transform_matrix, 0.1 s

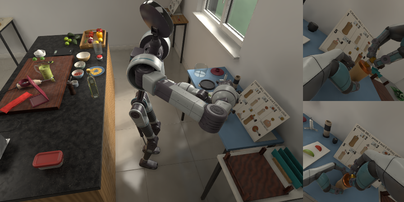R 648 -3 1018, -2 0 -100, 91 41 -2, 9, tips 21 40 153, 34 69 154, 8 70 153. L 646 2 912, 40 -88 -26, -91 -42 1, 44, tips 22 -24 153, 34 -88 155, 9 -89 155. Base. Camera 217 -1126 2036, -12 71 -69, 99 17 0
right matrix: -0.408 0.913 -0.020 0.648 0.913 0.408 0.000 -0.003 0.008 -0.018 -1.000 1.018; gripper: 0.009; thumb: 0.021 0.040 0.153; index: 0.034 0.069 0.154; middle: 0.008 0.070 0.153
left matrix: 0.115 -0.907 0.405 0.646 -0.232 -0.421 -0.877 0.002 0.966 0.007 -0.259 0.912; gripper: 0.044; thumb: 0.022 -0.024 0.153; index: 0.034 -0.088 0.155; middle: 0.009 -0.089 0.155
base: 0.000 0.000 0.000

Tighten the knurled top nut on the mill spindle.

right matrix: 0.016 1.000 -0.010 0.649 1.000 -0.016 -0.009 -0.004 -0.009 -0.010 -1.000 1.018; gripper: 0.000; thumb: 0.023 0.056 0.148; index: 0.032 0.063 0.152; middle: 0.008 0.063 0.150
left matrix: 0.114 -0.907 0.405 0.647 -0.231 -0.421 -0.877 0.002 0.966 0.007 -0.257 0.912; gripper: 0.030; thumb: 0.025 -0.060 0.143; index: 0.032 -0.070 0.150; middle: 0.008 -0.072 0.149
